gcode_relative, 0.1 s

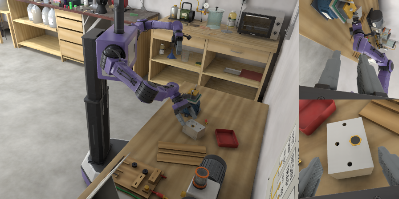R 534 -219 72, 60 -48 -64, -62 -78 1, 94. L 415 201 331, 19 -80 -57, 15 -56 82, 30. Base. Camera 451 -1417 934, -11 84 -53, 98 17 6

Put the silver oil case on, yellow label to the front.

T1 G91 G1 X6.4 Y-4.7 Z-6.5
